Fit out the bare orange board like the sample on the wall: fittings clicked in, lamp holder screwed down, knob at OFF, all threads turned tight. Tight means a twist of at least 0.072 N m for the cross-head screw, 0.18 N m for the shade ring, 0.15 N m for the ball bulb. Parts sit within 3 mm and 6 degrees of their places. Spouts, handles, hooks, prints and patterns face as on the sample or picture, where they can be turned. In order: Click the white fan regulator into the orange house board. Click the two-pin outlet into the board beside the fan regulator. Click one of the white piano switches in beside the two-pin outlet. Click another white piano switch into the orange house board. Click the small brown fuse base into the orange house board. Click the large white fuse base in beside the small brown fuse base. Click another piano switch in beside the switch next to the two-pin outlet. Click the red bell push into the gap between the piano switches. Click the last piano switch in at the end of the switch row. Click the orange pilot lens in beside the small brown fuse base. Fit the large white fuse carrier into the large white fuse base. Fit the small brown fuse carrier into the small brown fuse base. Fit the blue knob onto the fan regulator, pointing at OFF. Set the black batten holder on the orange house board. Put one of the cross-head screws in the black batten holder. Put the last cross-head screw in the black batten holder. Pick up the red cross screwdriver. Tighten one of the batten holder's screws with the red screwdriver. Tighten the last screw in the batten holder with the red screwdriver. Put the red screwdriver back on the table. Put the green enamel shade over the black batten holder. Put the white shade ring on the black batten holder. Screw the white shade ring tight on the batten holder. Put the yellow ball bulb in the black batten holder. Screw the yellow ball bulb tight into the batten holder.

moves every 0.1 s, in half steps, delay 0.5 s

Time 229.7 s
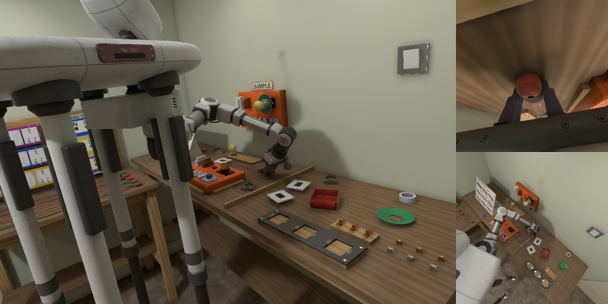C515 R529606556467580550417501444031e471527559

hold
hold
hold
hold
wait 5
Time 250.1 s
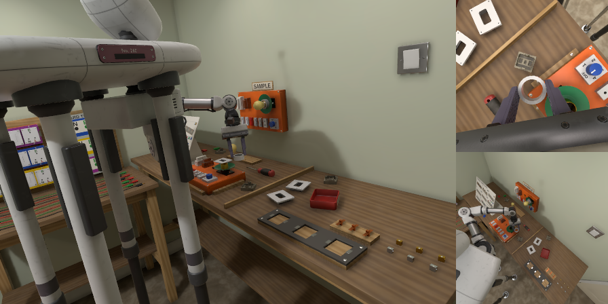C515 R496578539508594467403500476044e401514554

R478522521500442500500e478482469
R489518511500470500500
R497510503
hold
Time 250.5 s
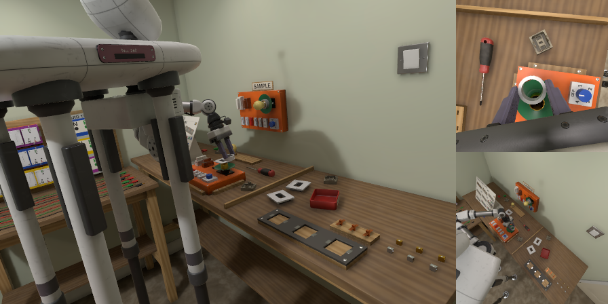C515 R484580549531594487460501409044e378510535

hold
R500500500
hold
hold
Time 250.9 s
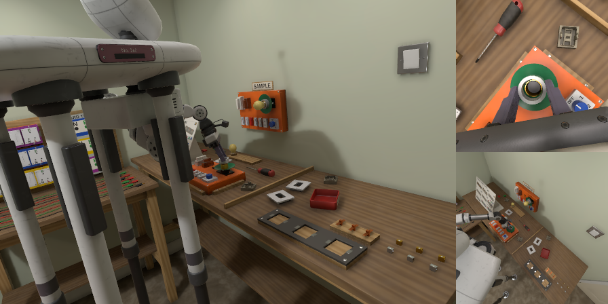C515 R480583552534594499495501400044e375508531

R500502500
R501506498500498500500
R501512498
R498514499
hold
R500502500
hold
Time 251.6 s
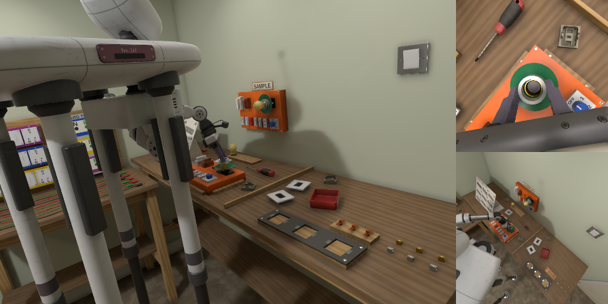C515 R480584552534594499495501400044e375508531

hold
R500508500
R500516500
R500516500
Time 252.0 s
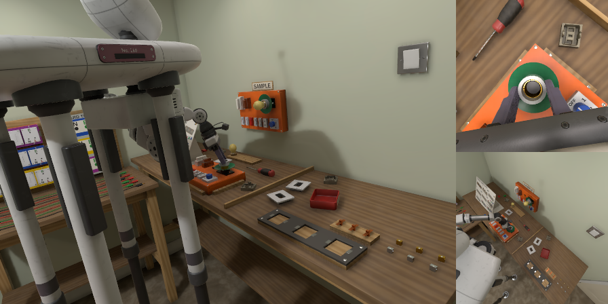C515 R480586552534594499496501400044e375508532

R500510500
hold
hold
R500504500499544502500
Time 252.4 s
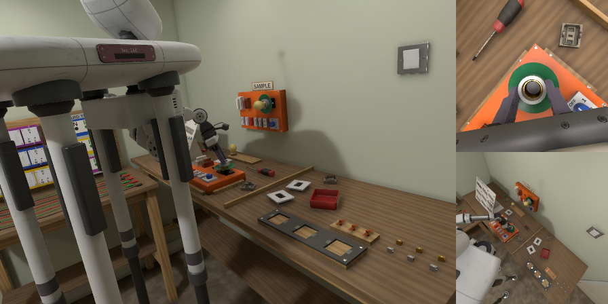C515 R480587552534594499496501400044e376508532

R501504498499588502500
R501504498500612500500e519576552
R499504497501618498500
R498504499501620498500
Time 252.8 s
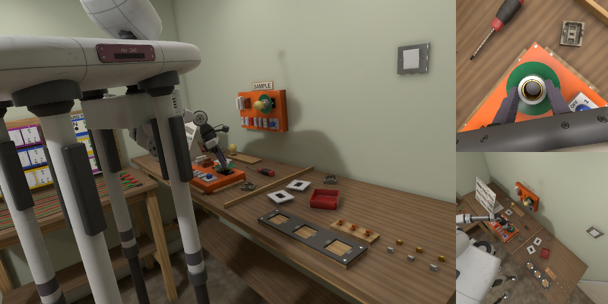C515 R480588552534594499496501400044e376509533

R498504499500620500500
R498506499500620500500e570530556
R498506499500622500500
R497506501498622499500
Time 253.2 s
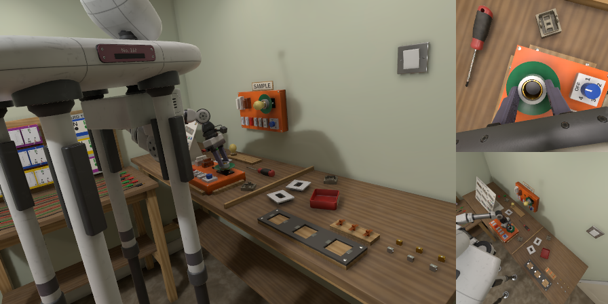C515 R480588552528594483447500415044e377518539

R497506501498620499500
R499506502500620500500e561482526
R498506504500618500500e556468517
R499504502498582499500
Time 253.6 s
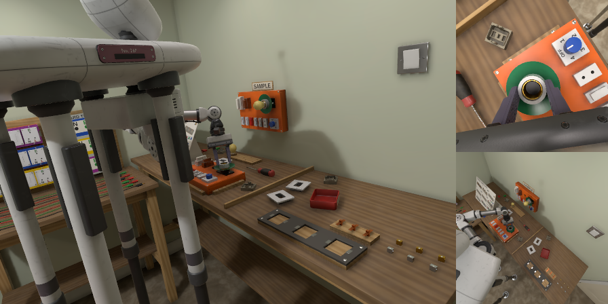C515 R479588551501594467400500496044e393527553

R499504502500536500500
hold
hold
R499504502500500500510
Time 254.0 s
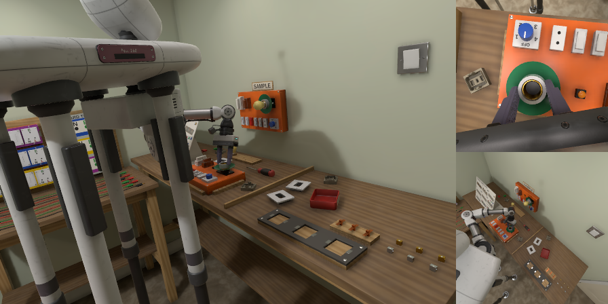C515 R479588552477594475425499566044e403526558

R499504502500500500509
hold
hold
R502500501502484494500
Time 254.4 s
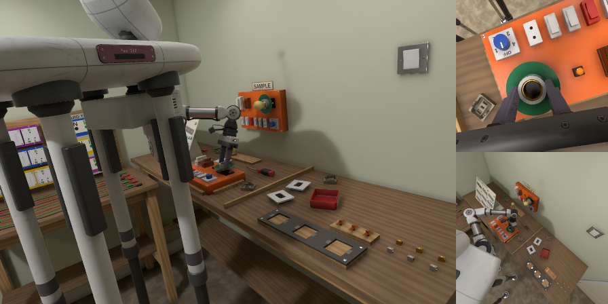C515 R479588552469594485454499589044e408524559

R503502499511446485500
R503502499519412480500
R502500501524398480500
R502500501527396483500e438482463
R502500501531396489500
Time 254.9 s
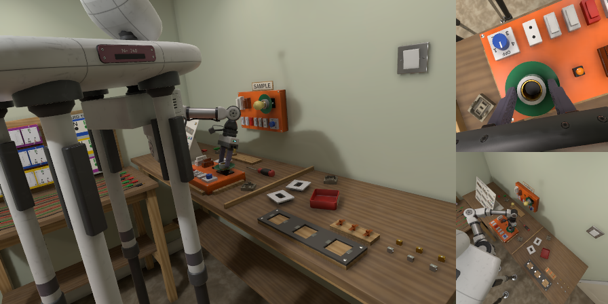C515 R479589552469594485454499589053e408524559

R502500501528396495500
R500500500515396500500
R500500500504396500500
R501500503500396500500e499506502
